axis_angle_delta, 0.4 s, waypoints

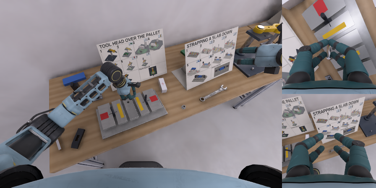R 498 -390 1187, 76 7 -64, 9 -100 0, 24, tips 19 -20 131, 19 20 131, -19 20 131, -19 -20 131. L 492 54 921, 12 -29 -95, -97 16 -17, 0, tips 19 5 131, 19 -8 130, -19 -13 131, -19 12 131. Base. Head 0 57. Camera 123 -2 1504, 54 0 -84, 0 -100 0

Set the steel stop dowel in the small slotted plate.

right position: 0.0 0.1 0.0; rotation: -0.15 -0.04 0.99 0.5; gripper: 2.4; index: 0.0 0.0 0.0; middle: 0.0 0.0 0.0; ring: 0.0 -0.1 0.0
left position: -1.0 0.6 0.2; rotation: 0.89 -0.08 -0.46 29.2; gripper: 0.1; thumb: 0.0 -0.2 -0.1; index: 0.0 0.4 -0.2; middle: 0.0 0.4 -0.2; ring: 0.0 -0.4 -0.2
base: 0.0 0.0 0.0
